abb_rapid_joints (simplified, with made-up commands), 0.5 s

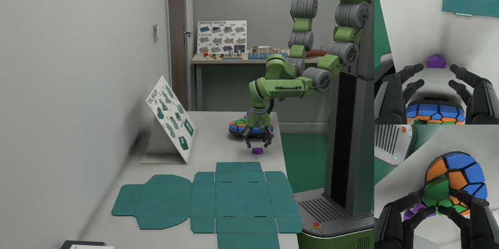R joints -45 9 28 75 107 143 129, 449 80 87, 19 -19 -96, 83 56 6, 45, tips 18 -30 146, 18 31 146, -18 9 141, -18 -9 141. L joints 15 17 29 53 142 133 -78, 552 271 43, -6 -22 -97, 96 -28 0, 52, tips 19 34 147, 18 -34 147, -18 -34 147, -18 34 147. Torso joints 723. Base. Camera 1328 1909 769, -26 -90 -34, -96 29 -3
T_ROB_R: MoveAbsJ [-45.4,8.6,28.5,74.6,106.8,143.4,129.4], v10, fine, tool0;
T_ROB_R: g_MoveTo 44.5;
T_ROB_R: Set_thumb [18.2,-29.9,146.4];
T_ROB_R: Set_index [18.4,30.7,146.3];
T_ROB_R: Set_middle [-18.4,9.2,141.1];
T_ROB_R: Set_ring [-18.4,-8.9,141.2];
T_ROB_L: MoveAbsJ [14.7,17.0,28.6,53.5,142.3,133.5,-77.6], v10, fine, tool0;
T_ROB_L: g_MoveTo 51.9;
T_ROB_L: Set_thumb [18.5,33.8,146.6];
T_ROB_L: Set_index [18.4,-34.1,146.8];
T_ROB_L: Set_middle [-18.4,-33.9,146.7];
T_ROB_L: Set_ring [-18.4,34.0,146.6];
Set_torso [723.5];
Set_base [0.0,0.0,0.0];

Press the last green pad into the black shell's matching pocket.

T_ROB_R: MoveAbsJ [-47.6,6.0,24.3,80.9,110.0,134.4,138.7], v60, fine, tool0;
T_ROB_R: g_MoveTo 46.9;
T_ROB_R: Set_thumb [18.2,-31.0,146.4];
T_ROB_R: Set_index [18.4,31.8,146.3];
T_ROB_R: Set_middle [-18.4,11.2,141.1];
T_ROB_R: Set_ring [-18.4,-10.9,141.1];
T_ROB_L: MoveAbsJ [14.6,18.2,25.4,52.8,145.3,128.8,-75.0], v40, fine, tool0;
T_ROB_L: g_MoveTo 25.2;
T_ROB_L: Set_thumb [18.5,26.8,145.6];
T_ROB_L: Set_index [18.4,-25.4,145.9];
T_ROB_L: Set_middle [-18.4,-25.4,145.7];
T_ROB_L: Set_ring [-18.4,25.5,145.7];
